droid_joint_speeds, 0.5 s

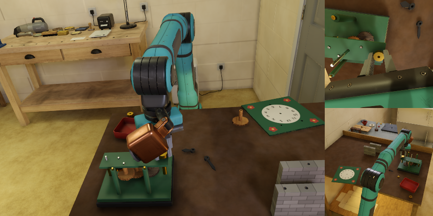R joints -2 17 74 0 89 -26, 832 20 1004, 0 -1 -100, -46 89 -1, 24. Base. Camera 1335 164 1453, -83 -21 -51, -19 98 -10

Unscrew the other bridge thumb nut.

[0.00, 0.00, 0.00, 0.01, -0.01, -2.04, 0.87, 0.000, 0.000, 0.000]
